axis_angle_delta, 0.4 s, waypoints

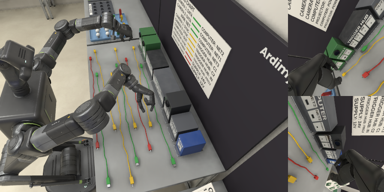R 572 -122 1028, -5 -71 -71, 100 -6 0, 13, tips 15 27 125, 15 66 125, 6 43 74, -10 40 66, -21 39 60. L 572 462 1047, 4 39 -92, -100 5 -2, 13, tips 15 -27 124, 15 -66 125, 6 -43 74, -10 -40 66, -21 -39 60. Base. Camera 430 -623 1777, 15 61 -78, 97 -23 0

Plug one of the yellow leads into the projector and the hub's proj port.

right position: 1.3 0.0 -4.7; rotation: 0.45 -0.85 0.28 0.2; gripper: 0.7; thumb: 0.0 0.2 0.0; index: 0.1 0.0 0.0; middle: 0.0 0.0 0.0; ring: 0.0 0.0 -0.1; little: 0.0 0.0 0.0
left position: 3.6 7.6 -6.1; rotation: 0.99 -0.10 -0.13 12.9; gripper: 0.7; thumb: 0.0 -0.2 0.0; index: 0.0 0.1 0.0; middle: 0.0 0.0 0.1; ring: 0.0 -0.1 0.0; little: 0.0 0.0 -0.1
base: 0.0 0.0 0.0
